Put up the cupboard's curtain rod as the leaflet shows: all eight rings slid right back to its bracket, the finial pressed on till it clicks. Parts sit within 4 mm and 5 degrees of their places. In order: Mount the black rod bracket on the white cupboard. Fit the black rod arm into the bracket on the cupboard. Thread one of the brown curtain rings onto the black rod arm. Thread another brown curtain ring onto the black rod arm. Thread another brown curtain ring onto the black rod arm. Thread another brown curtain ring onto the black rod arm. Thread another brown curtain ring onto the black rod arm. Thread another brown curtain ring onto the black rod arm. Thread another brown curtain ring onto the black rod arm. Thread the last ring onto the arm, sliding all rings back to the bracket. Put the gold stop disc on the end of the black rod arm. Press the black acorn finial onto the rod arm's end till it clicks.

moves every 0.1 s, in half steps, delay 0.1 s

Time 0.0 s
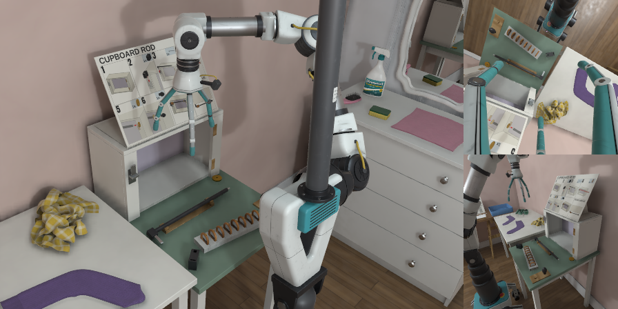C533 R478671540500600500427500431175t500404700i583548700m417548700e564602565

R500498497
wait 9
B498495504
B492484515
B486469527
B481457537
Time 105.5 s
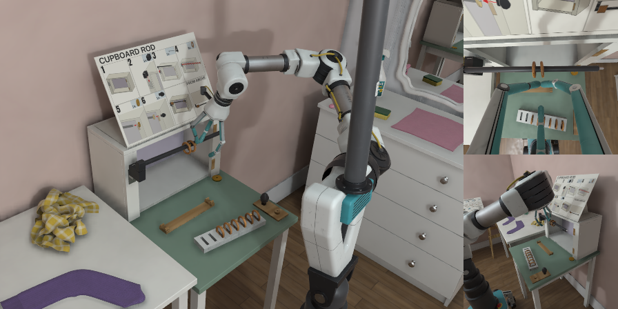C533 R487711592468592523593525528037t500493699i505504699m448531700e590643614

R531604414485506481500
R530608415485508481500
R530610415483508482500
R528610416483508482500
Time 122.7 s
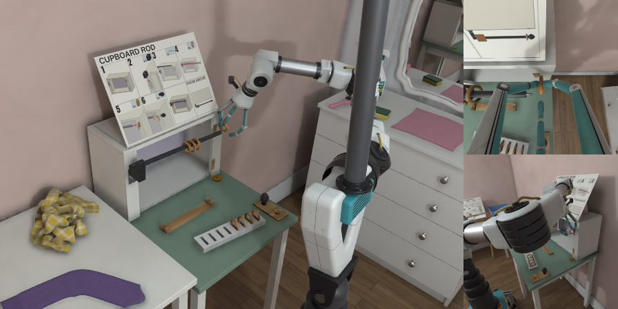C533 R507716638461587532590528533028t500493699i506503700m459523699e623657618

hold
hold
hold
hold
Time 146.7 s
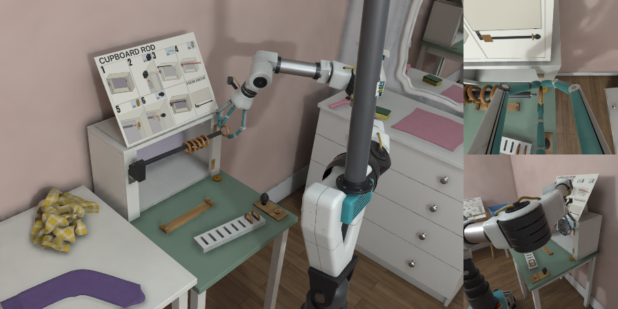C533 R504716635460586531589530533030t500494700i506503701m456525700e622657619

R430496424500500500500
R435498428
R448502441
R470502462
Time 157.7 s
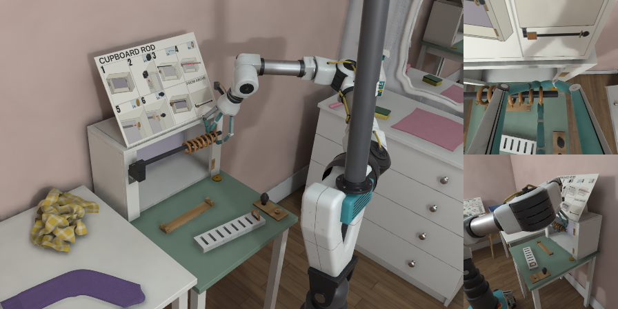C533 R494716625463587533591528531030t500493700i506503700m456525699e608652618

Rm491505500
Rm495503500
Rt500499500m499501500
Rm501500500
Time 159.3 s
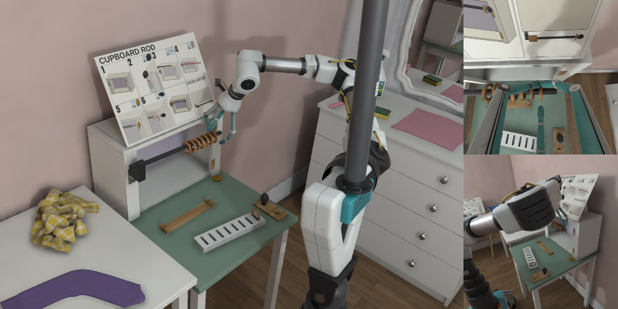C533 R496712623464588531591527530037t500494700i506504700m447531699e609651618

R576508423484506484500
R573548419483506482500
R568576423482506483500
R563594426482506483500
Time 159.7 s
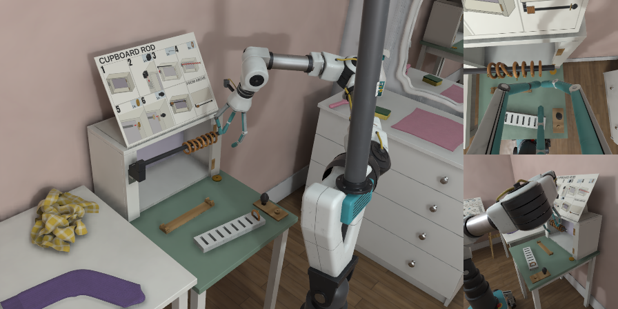C533 R508712612471592525594522526037t500494700i506504700m447531699e613649617

R562600427482506483500
R561604425483506482500e508532509
R559604427484506484500
R559606427484506484500
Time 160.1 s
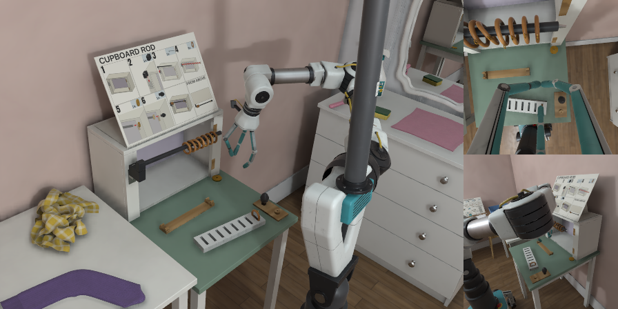C533 R518727600480597517597516521037t500494700i506504700m447531699e615654619

R558604429484506484500
R557606430483506482500
R553604435483506482500e491536508
R547602444483506482500
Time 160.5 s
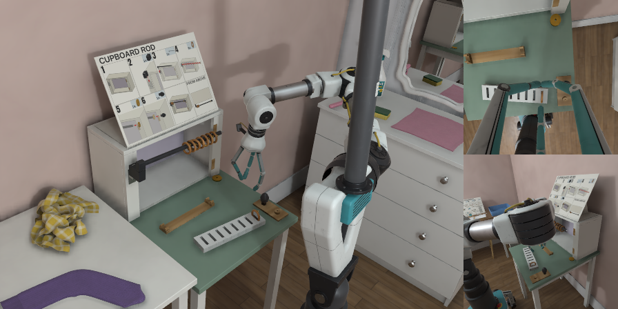C533 R528745589489599509598509516037t500494700i506504700m447531699e614660620

R540596456484506484500
R526568470489504488500
R513538484
hold
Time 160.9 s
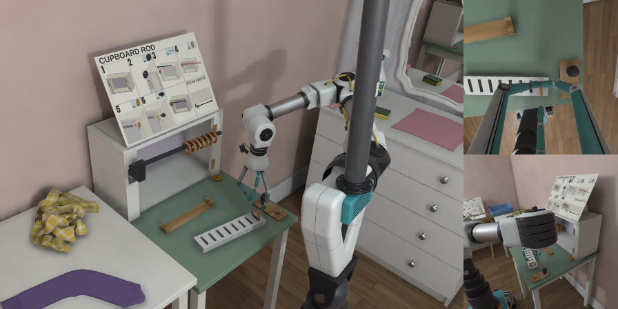C533 R535760581499600501599501513037t500494700i506504700m447531699e611665621

hold
hold
R501498497
R501500497
R499516498500502500500
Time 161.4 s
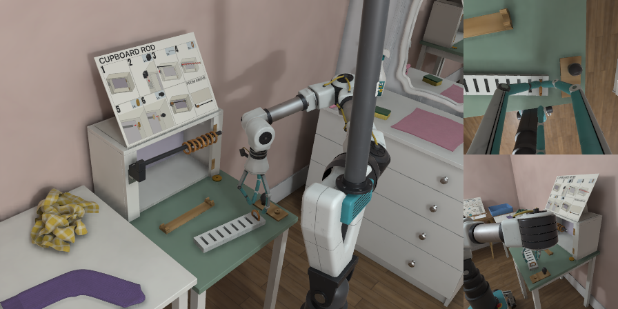C533 R536762580500600500599500512037t500494700i506504700m447531699e610666621

R498534501
R498548501
R500552500500502500500
R502540496
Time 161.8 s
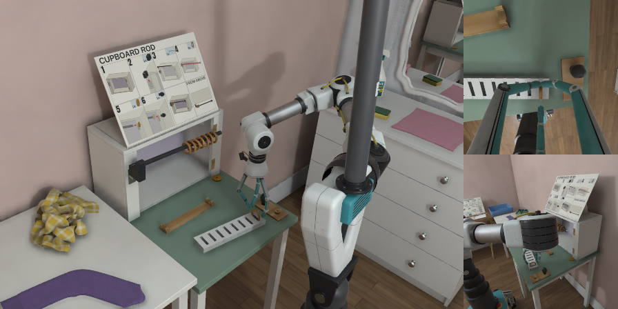C533 R535767581500600500599500512037t500494700i506504700m447531699e609668621

R504526492
R503512493
hold
hold
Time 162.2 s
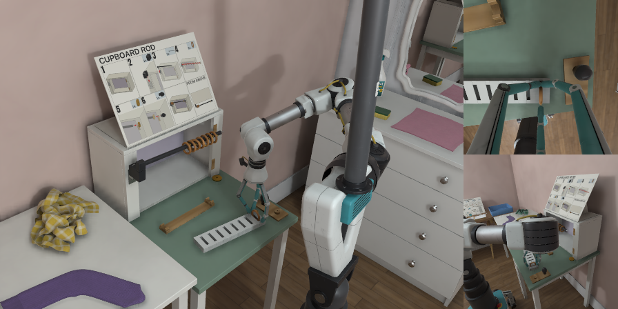C533 R536772580500600500599500511037t500494700i506504700m447531699e608670622

Ri500498499
Rt500500499
Ri500498498
Ri499499499m509495500
R501498497
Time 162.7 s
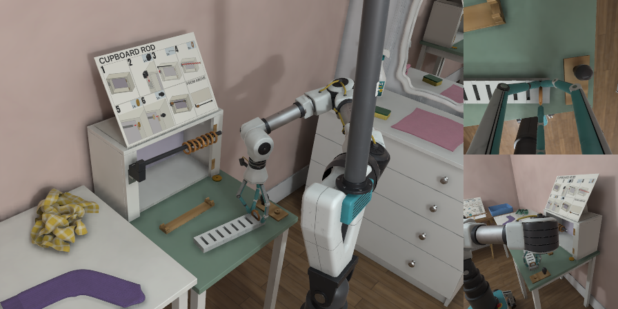C533 R536772580500600500599500511037t500493699i506502699m447531699e608670622

Rt500501501i499501501m508495500
Ri498502501
Rt500501501i497503501m505497500
R501498497m507496500
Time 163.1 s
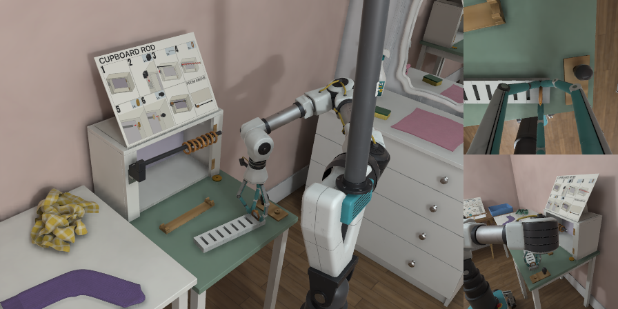C533 R536772580500600500599500511031t500494700i506503700m455526700e608670622

Ri497500500m509495500
Rt500502499i497498499
Rt500500498i497496497
Rt500499499i498496498
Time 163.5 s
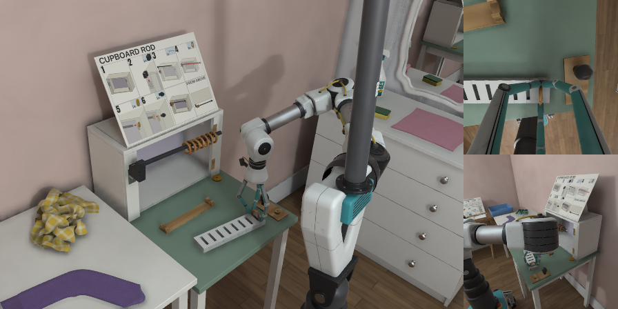C533 R536772580500600500599500511030t500493701i506505701m457525700e608670622

Rt500500498i499496498
hold
hold
R499480498
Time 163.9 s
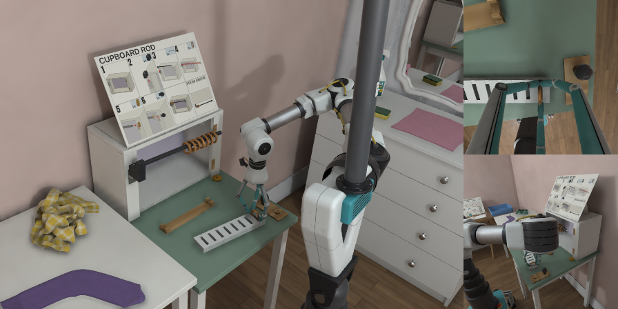C533 R536772580500600500599500511031t500490699i506501699m458525700e608670622

R499460498501498502500e512482497
R499428498503496505500e525468495
R499406503507496507500
R493394519511494512500
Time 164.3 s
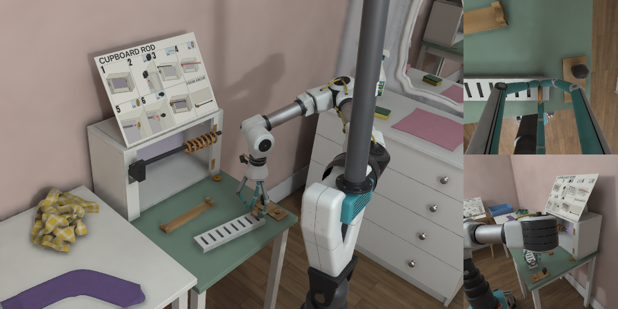C533 R536768580499600501599501512031t500490699i507501699m458524700e610668621

R487396542512494514500
R478404568513494515500
R472412587516494516500
R468418599516494516500
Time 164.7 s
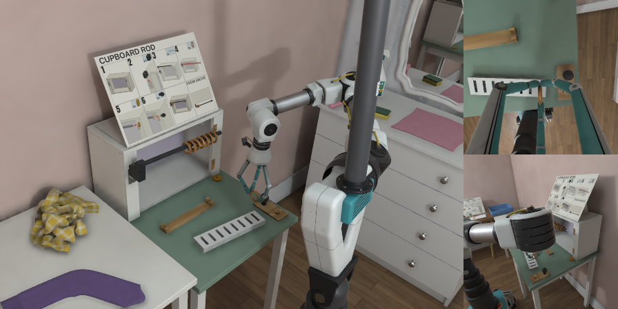C533 R534752586492599506599507515031t500490699i507501699m458524700e617663620

R466420603516494516500
R464422604516494516500e537486490
R465422606516494516500e535488491
R462422605517494515500
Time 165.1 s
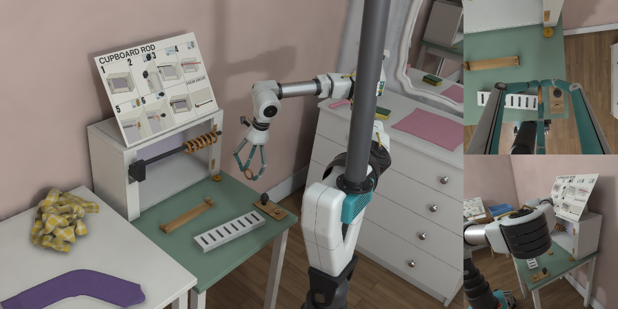C533 R528739603483598513597514519031t500490699i507501699m458524700e624661619

R462422605517494515500
R463424602517494515500
R460428599517494515500
R457438590518494517500
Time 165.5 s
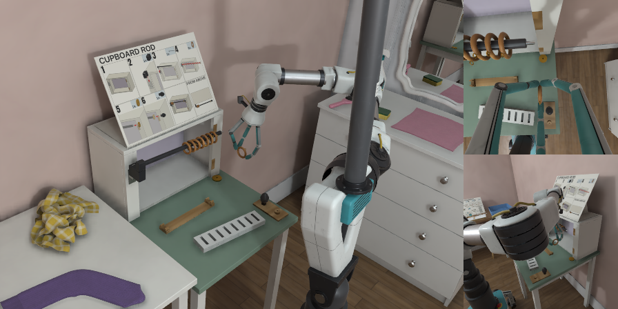C533 R521727620475594521595520524031t500490699i507501699m458524700e627659618

R449446575517494518500
R441460559517496518500
R438470544517496515500e478492503
R453482527e479490502
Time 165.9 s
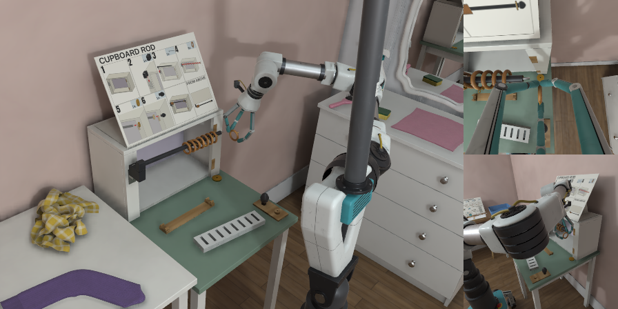C533 R513718634466590528592526529031t500490699i507501699m458524700e626658618

R472490512509498506500
hold
hold
hold
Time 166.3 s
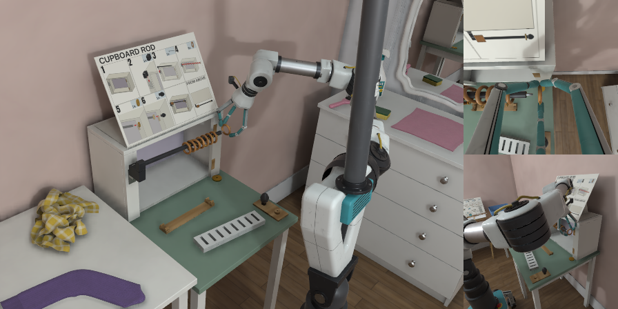C533 R507716638462587532591529531031t500490699i507501699m458524700e623657618

R486496483502502499500
R472496469503504498500
R455496451502504496500
R446498442
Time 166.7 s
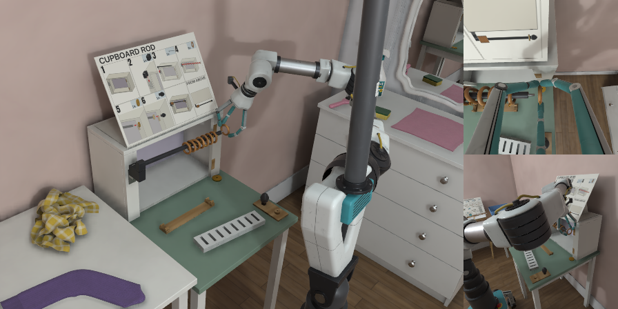C533 R505716636462586533591528531031t500490699i507501699m458524700e621656618

R441498434
R437498431e430476496
R434496427
R433494425
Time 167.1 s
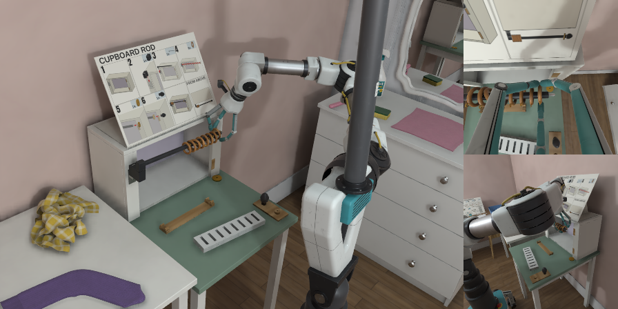C533 R496716627463587534592527530031t500490699i507501699m458524700e610652618

R431494423
R433494425
R433492425
R433492425e418480478
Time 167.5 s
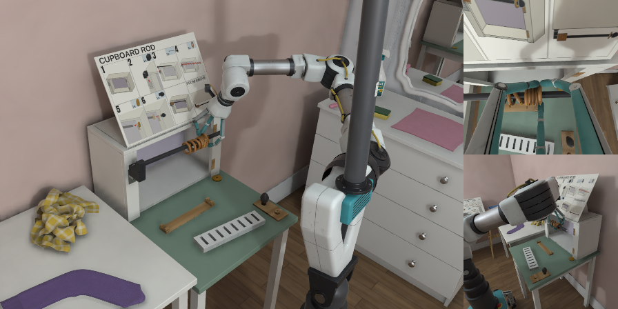C533 R486716616464587534592527530031t500490699i507501699m458524700e597648616

R431492423
R431494423
R431494426
R433494425
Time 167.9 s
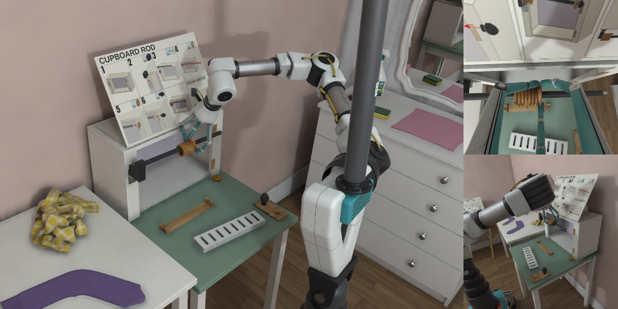C533 R475715605464587534592527530031t500490699i507501699m458524700e583645612

R433492425
R433492425
R434492427501500502500e424492459
R436494430e428490457
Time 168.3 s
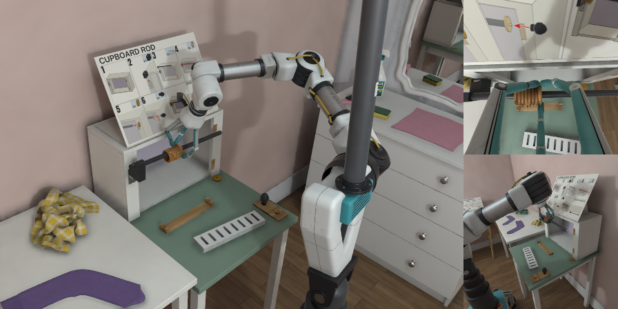C533 R464714593464587534592527530031t500490699i507501699m458524700e570643607

R443494437
R452494443
R463496455
R469498465
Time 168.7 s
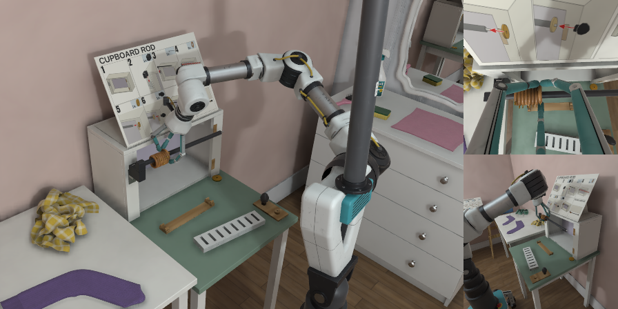C533 R454714583464587534592527530031t500490699i507501699m458524700e559641600

R477500472
R482498476
R489500483
R493498490
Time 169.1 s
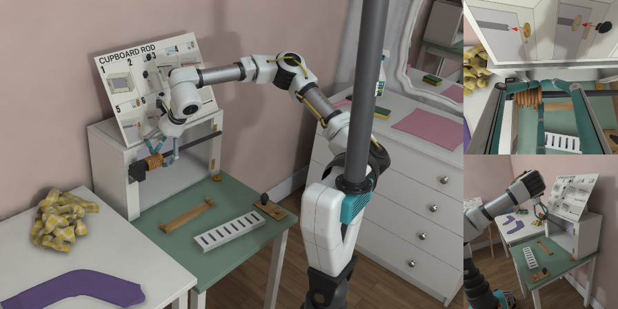C533 R450714579463587534592527530031t500490699i507501699m458524700e554641597

hold
hold
hold
Rt500503501i498504501m491505500
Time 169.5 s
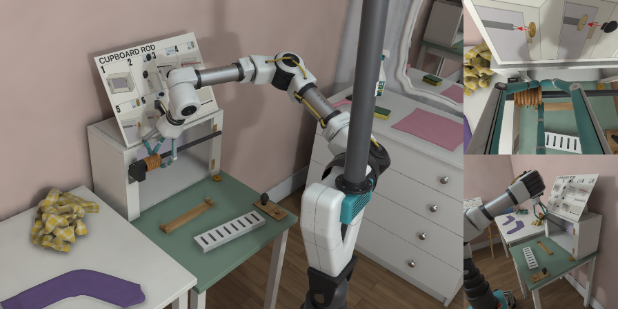C533 R449714578463587534592527530031t500490699i507501699m458524700e553641596

Ri497506501
Rt500503501i496506501m491505500
Rt500502500i499500500m494503499
Rt500501500i501497500m497501500
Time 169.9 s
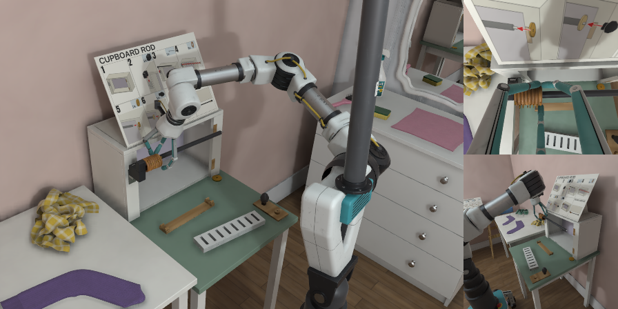C533 R449714578463587534591527530036t500493700i504507700m450529700e553641596

Rm499500500
Ri501498500m501500500
hold
hold
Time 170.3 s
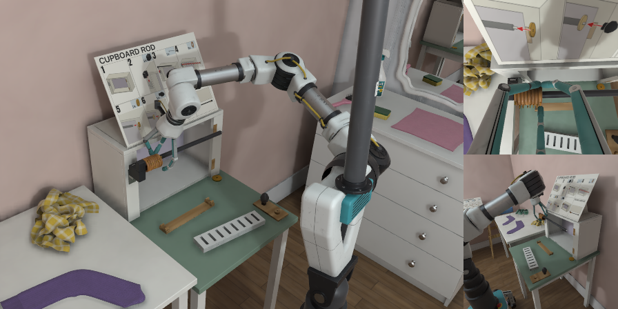C533 R449714578463587534591527530037t500494700i505505700m447531700e553641596

R506478491500502500500
R515460483498506501500
R534446465495514503500
R556448450493522507500
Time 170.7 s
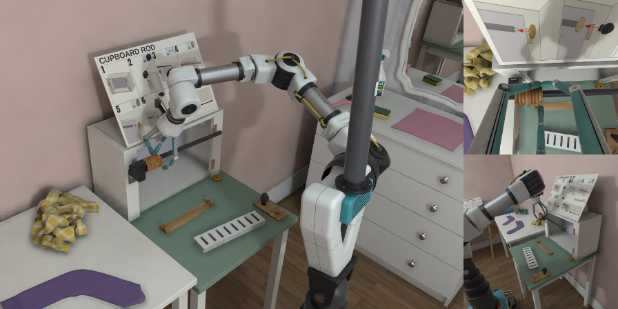C533 R450712577463587534592527529036t500494700i505504700m448531700e554640596

R572470454491526508500
R584500470491528508500
R587530507491528508500e555500535
R585552544491530508500
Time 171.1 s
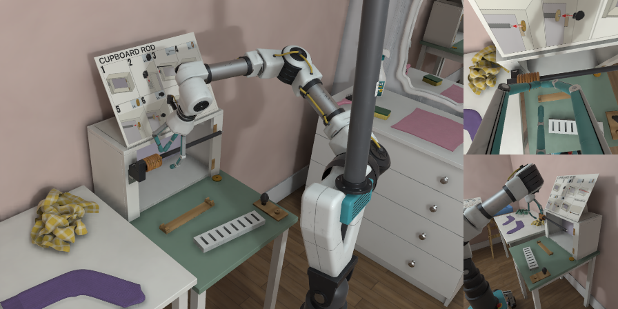C533 R460706571464586535593532516036t500494700i505504700m448531700e558636596

R583564570491530508500
R581570585491530508500
R581572588490528507500
R580574591491528508500
